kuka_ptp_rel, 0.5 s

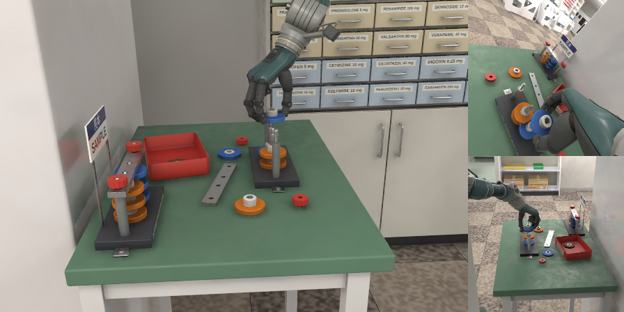R joints 79 45 -106 113 44 -44 49, 493 -39 119, -1 0 -100, 78 62 -1, 48, tips 15 11 124, 24 73 126, 6 75 125, -10 42 56, -22 42 51. Torso joints 826. Camera 452 920 406, 12 -92 -37, -99 -12 -3

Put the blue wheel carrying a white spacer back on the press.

PTP_REL {A1 -2.92, A2 -0.72, A3 0.28, A4 -1.71, A5 -3.28, A6 0.57, A7 1.79}
GRIP(33.0)
SET_thumb({thumb_x 1.2, thumb_y -0.9, thumb_z 0.0})
